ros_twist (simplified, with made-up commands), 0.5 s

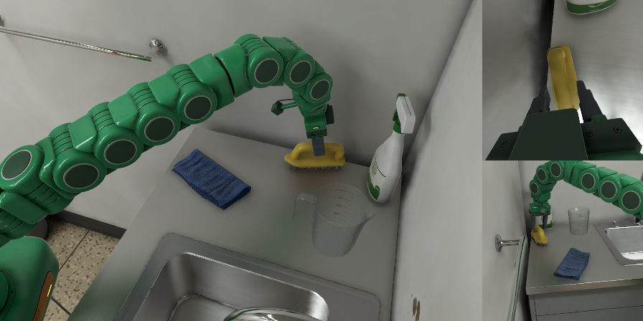R 861 362 90, 24 6 -97, -4 -100 -8, 48. Camera 637 -408 802, 2 71 -71, 100 -3 0

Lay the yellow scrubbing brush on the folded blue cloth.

twist: {linear: {x: 0.010, y: 0.002, z: -0.044}, angular: {x: 0.00, y: 0.00, z: 0.00}}
gripper: {position: 0.048}
